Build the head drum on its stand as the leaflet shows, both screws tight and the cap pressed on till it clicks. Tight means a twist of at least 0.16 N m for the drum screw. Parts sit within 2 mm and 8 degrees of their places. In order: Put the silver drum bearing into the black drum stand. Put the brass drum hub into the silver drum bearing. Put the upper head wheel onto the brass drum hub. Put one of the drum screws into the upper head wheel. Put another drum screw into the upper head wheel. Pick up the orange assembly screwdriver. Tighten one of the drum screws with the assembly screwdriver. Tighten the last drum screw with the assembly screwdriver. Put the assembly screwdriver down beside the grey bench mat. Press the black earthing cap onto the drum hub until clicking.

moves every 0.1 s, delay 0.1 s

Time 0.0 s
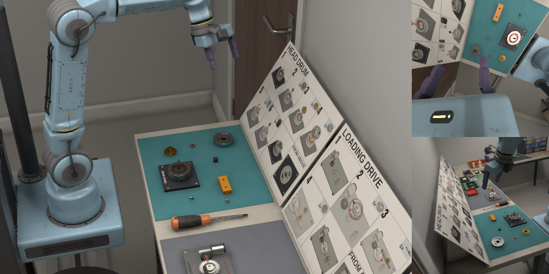C537 R503724627527592472428500430072e416676604

hold
B500503500
B500511500
B500521500
B501532500
B501541501
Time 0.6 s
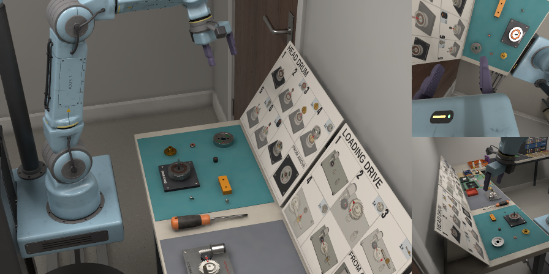C537 R501724632527592472428500430072e415676608

B500550501
B501556500
B501560500
B501563501
B501564501
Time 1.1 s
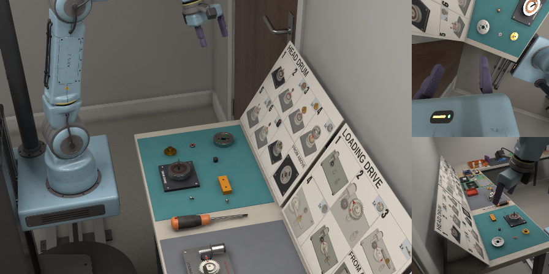C537 R494723665527592472428500430072e408676642

B501565500
B501563500
B501558501
B501551501
B501544500
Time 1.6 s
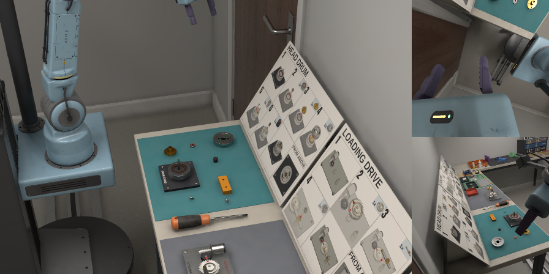C537 R487724697527592472428500430072e401676674

B501536500
B500527500
B500516500
hold
hold
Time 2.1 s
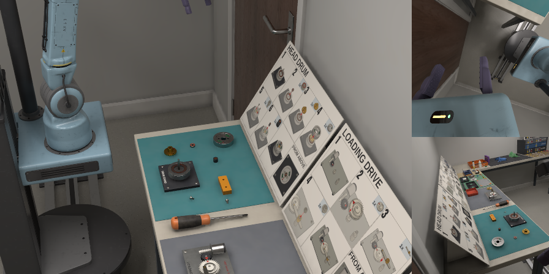C537 R484724709527592472428500430072e398676686

hold
hold
hold
R500501499500500500460
R500506494500501500460
R500512486500502500460
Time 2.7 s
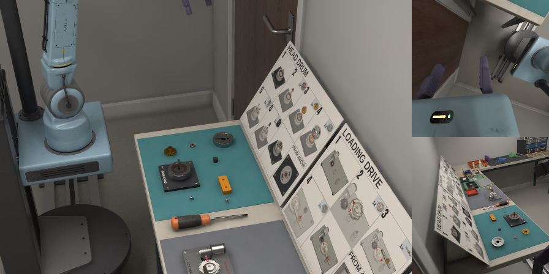C537 R484724708527592472428500430067e398676686

R500522475500502500466
R500531465500503500500
R500537458500504499500
R500541455500505499500
R499542453500505500500
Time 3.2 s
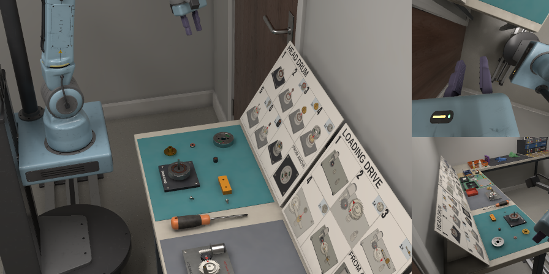C537 R484740691525592471424500435028e395675682

R500541454499505500500
R500541453499505499500
R500542453500504499500
R499541454500504500500
R500541454499505500500
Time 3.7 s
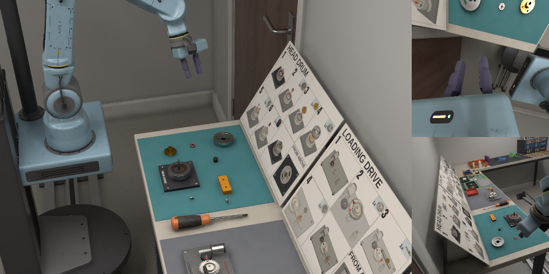C537 R483762666523592468419500442028e401676680

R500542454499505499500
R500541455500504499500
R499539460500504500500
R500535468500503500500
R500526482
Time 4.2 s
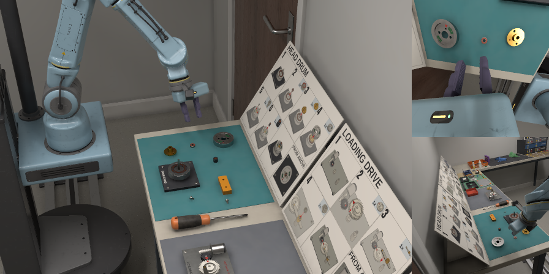C537 R482784643520592466414500449028e418681677

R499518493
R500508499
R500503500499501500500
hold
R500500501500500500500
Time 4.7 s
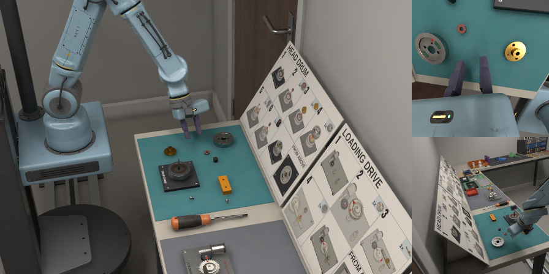C537 R482791640520592465413500450028e423682678

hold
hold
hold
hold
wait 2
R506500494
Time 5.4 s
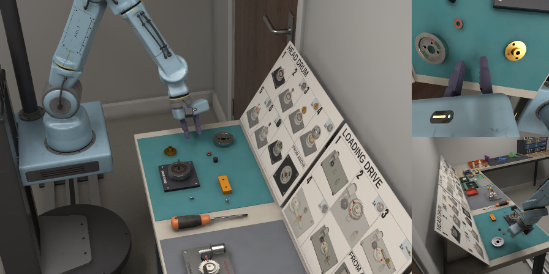C537 R482791640520592465414500450028e422682678

R514500487499499499500
R522501478499498499500
R527501473499498499500
R523501477499499499500
R515500485
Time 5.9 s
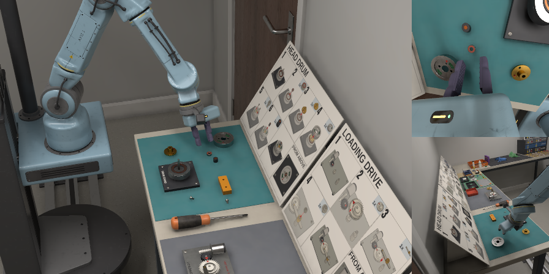C537 R493791629522591464415500448028e430686671

R507499493
hold
R500500501
hold
hold
hold
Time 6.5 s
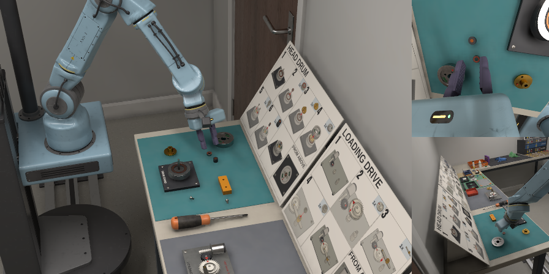C537 R494791627522591464415500448028e431687670

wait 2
R500501500
R501503500499500500500
R501504500
R500505500
R500505499
R501505500
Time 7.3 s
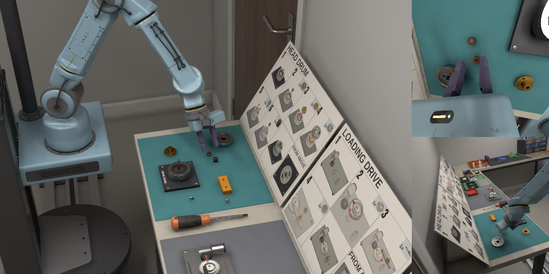C537 R494793627522590463415500448028e433688671

R500505500
R500505500
R501505500
R501505500
R500505501
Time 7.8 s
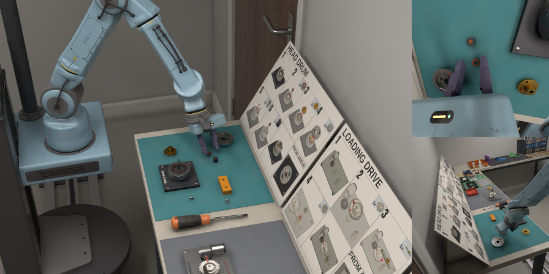C537 R495796627522590463415500448028e435689671

R500504501
R500503501
R500503500
R500503501
R500503501
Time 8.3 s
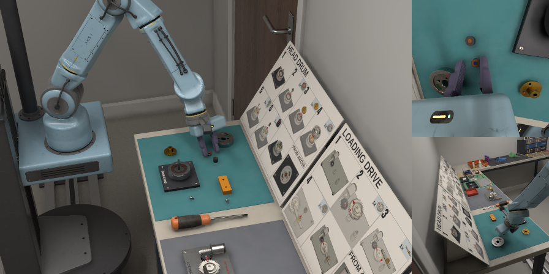C537 R495798627522590463415500448028e437690672

R500502501
R500503501
R500504501
R500500500
hold
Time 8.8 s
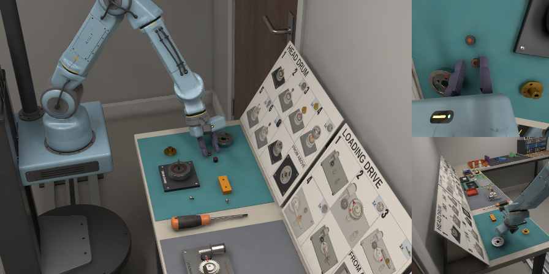C537 R495798627523590463415500448028e437690672

hold
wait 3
R500500499
R500499499500500500472
hold
hold
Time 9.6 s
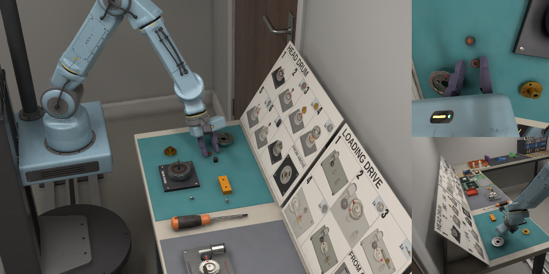C537 R495798627522590463415500448022e437690672

hold
hold
hold
hold
hold
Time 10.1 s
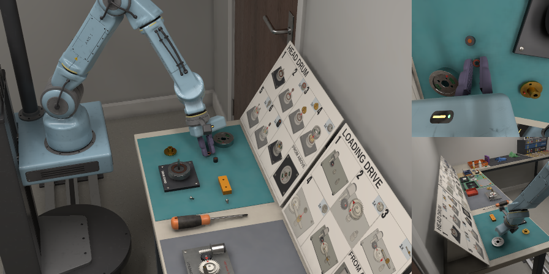C537 R495798627522590463415500448014e437690672

R500492500
R497483497
R488474486500502500500
R480470474500505500500
R472468465500507500500
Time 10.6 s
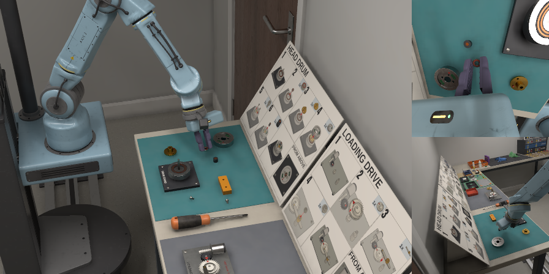C537 R490788622521590462413500450014e427685668

R468470461500508500500
R469475462500508500500
R473482467500507500500
R483496480500504500500
R493507491500502500500
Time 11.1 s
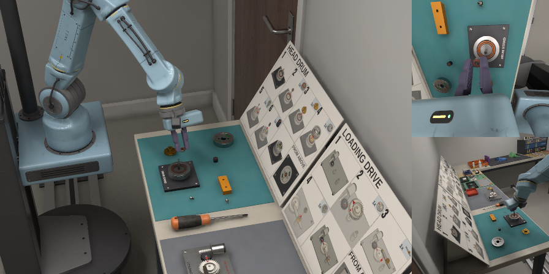C537 R476777605517590460408500461014e416681664

R499508497
hold
hold
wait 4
R500501500
R499502498
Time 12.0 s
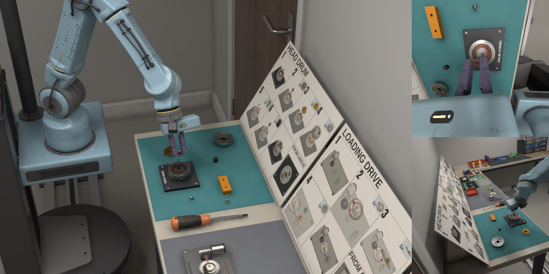C537 R475779604517590460407500462014e416681663

R498503497
R498504496
R499505497
R499505498
R499505499
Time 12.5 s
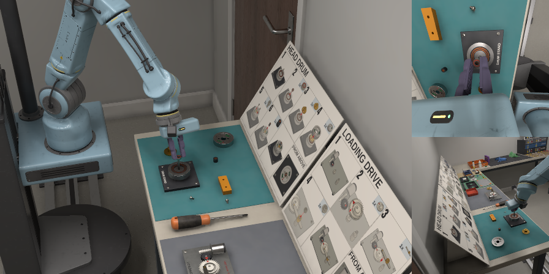C537 R474781603516590460407500462014e418682662

R500505499
R500506500
R500506500
R500505500
R500505500
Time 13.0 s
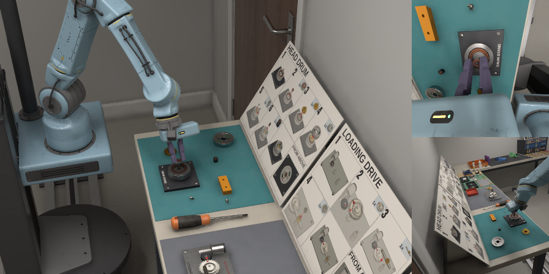C537 R474784602516590460407500462014e420683661

R500505500
R500505500
R500505500
R500506500
R500506500
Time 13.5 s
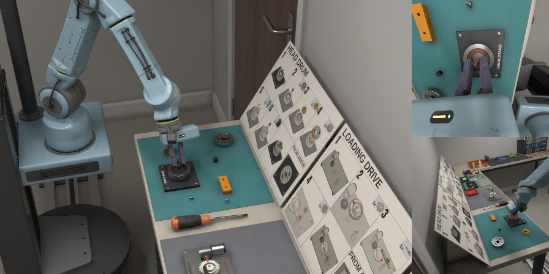C537 R474787602517590460407500462014e422684661

R500506500
R500505500
R500505500
R500504500
hold
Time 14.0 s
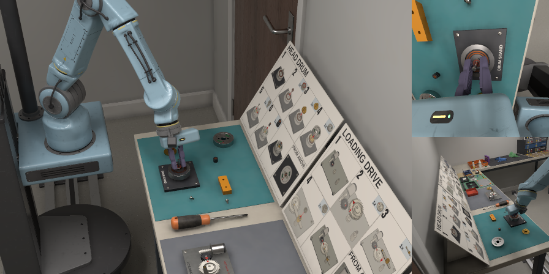C537 R474790602516590460407500462014e424685660

hold
R500500500500500500510
R500500500500500500505
hold
hold
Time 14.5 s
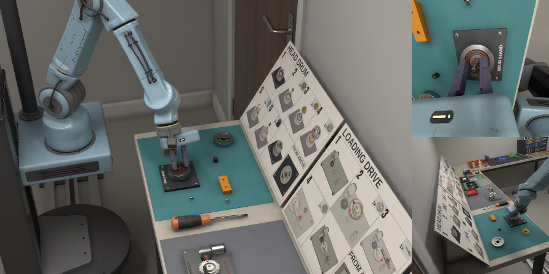C537 R474790602516590460407500462019e424685660

hold
R499500499
R498500499
hold
hold
hold
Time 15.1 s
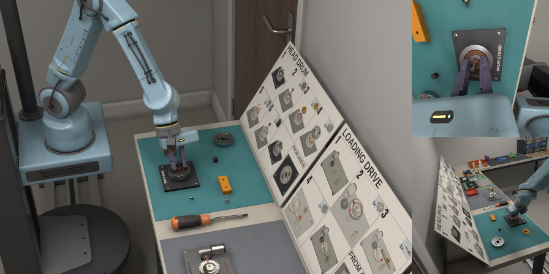C537 R473790602516590460407500462019e423685660

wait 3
R500492500
R500484500
R499474501
R498469505502500501509
R493479520508501504500
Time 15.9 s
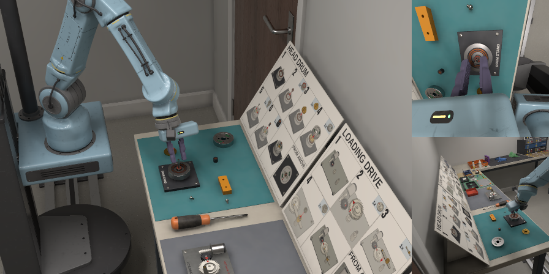C537 R473780603516591461408500462022e416681662

R488496536515501507500
R485508546519500509500
R483513548520500509500
R485517544518501508500
R489518535515501506500
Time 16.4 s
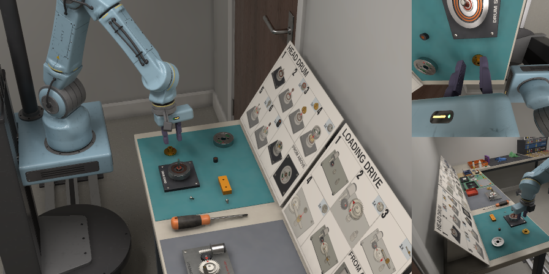C537 R466783626503600491407500463028e411680662

R493517520509501504500
R497515508
R499509503501500500500
hold
hold
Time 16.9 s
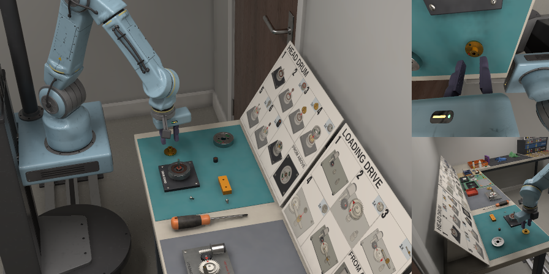C537 R464789631500600500407500464028e414681661

hold
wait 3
R501507500
R502514500
R503517500
R502514500
